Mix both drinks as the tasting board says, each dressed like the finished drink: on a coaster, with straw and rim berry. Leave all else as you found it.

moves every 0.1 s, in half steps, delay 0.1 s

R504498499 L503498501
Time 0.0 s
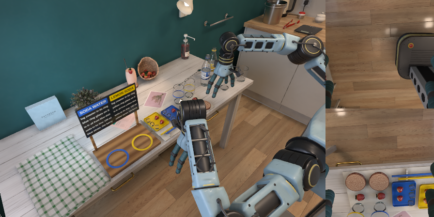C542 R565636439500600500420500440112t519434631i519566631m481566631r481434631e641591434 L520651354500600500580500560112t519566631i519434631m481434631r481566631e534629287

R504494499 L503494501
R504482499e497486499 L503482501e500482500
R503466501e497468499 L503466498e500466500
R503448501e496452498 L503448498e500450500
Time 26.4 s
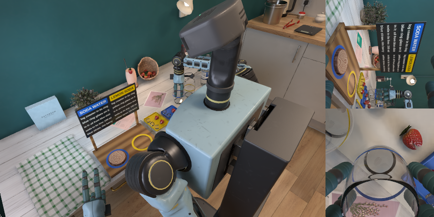C542 R520682499500600500493500400061t519463631i519539631m481538631r481462631e586623460 L434666338472507596503400508112t519566631i519434631m481434631r481566631e526657286

R476410454500492500500
R455428417500482500500
R439456385500474500500
R428480362500468500500
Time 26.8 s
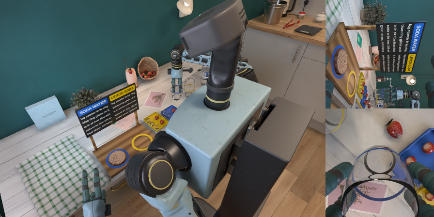C542 R515670491500600500499500400061t519463631i519539631m481538631r481462631e586620461 L434665337472507596503400508112t519566631i519434631m481434631r481566631e526657286

R424490356500466500500
R421492355497466499500
R418494355497466499500
R415494357498466501500
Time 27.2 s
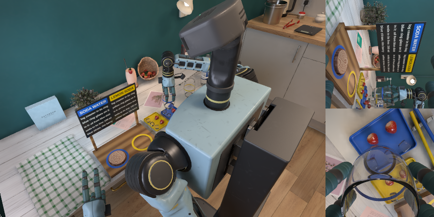C542 R502668467500600501519501402061t519463631i519539631m481538631r481462631e579624461 L434665337472507596503400508112t519566631i519434631m481434631r481566631e526657286

R413494358498466501500e400518491
R410492363498468501500e388500489
R406492365498468501500e382490483
R401492369498466501500e374478474
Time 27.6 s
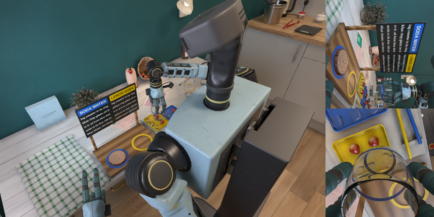C542 R487667443500600500538500407061t519463631i519539631m481538631r481462631e562627460 L434666337472507596503400508112t519566631i519434631m481434631r481566631e526657286

R399492373498466501500e372480461
R394492376500466500500
R392492380501468502500
R389492382499468503500
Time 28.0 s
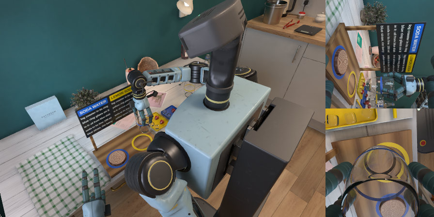C542 R467666419501600501558500418061t519463631i519539631m481538631r481462631e534623450 L434666337472507596503400508112t519566631i519434631m481434631r481566631e526657286

R387492383499468503500
R390492388499468503500
R398496395499470503500
R418506415499474503500
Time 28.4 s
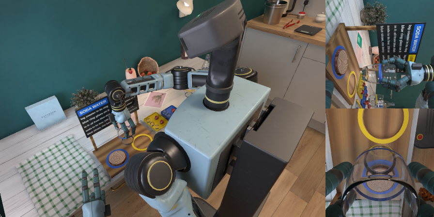C542 R450666402501600501570499429061t519463631i519539631m481538631r481462631e519620438 L434666337472507596503400508112t519566631i519434631m481434631r481566631e526657286

R440522437499482503500
R465536463499490503500
R483542482
R495532496499498503500
